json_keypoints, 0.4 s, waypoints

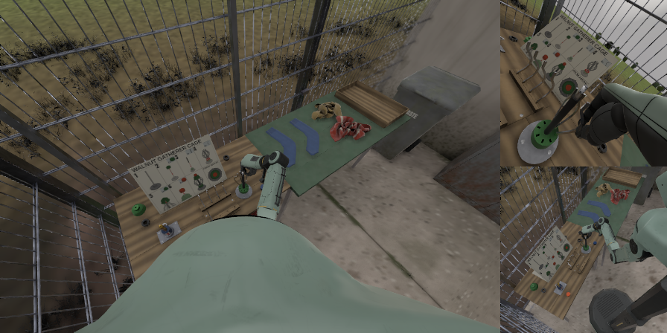R 627 -48 128, 8 11 -99, 64 76 14, 0, tips 19 49 148, 22 66 150, 8 54 76, -14 52 68. Base. Camera 100 -7 979, 55 -6 -83, -10 -99 0
{"arm": {"points": [617.6, -61.2, 246.7, 620.5, -55.5, 126.4, 633.2, -40.3, 129.1], "thumb": [19.4, 48.8, 148.0], "index": [21.9, 66.1, 150.2], "middle": [8.1, 54.1, 75.6], "ring": [-13.8, 51.8, 67.6]}, "base": [0.0, 0.0, 0.000]}

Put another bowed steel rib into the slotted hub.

{"arm": {"points": [627.2, -49.9, 246.7, 628.5, -43.6, 126.4, 636.4, -25.4, 129.1], "thumb": [21.4, 63.1, 142.9], "index": [24.7, 52.6, 144.9], "middle": [8.0, 54.0, 76.2], "ring": [-13.8, 52.0, 67.7]}}
